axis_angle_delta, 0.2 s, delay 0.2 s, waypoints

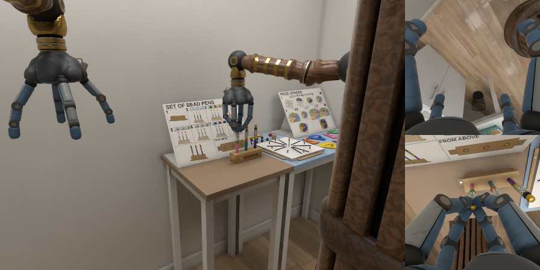R 592 -52 965, 0 -1 -100, -72 -69 1, 9, tips 0 -13 179, 15 0 179, 0 15 179, -14 0 179. L 419 572 1090, 0 0 -100, 26 -97 0, 195, tips 0 110 179, 110 0 179, 0 -110 179, -110 0 179. Base. Camera -261 470 1225, 89 -37 -28, -39 -92 -2

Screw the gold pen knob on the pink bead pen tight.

right position: 0.0 0.1 0.0; rotation: -0.15 -0.08 0.99 0.1; gripper: 1.6; thumb: 0.0 -0.4 0.0; index: 0.5 0.0 0.0; middle: 0.0 0.4 0.0; ring: -0.4 0.0 0.0
left position: -0.1 0.0 0.0; rotation: -0.11 0.57 -0.81 0.4
base: 0.0 0.0 0.0
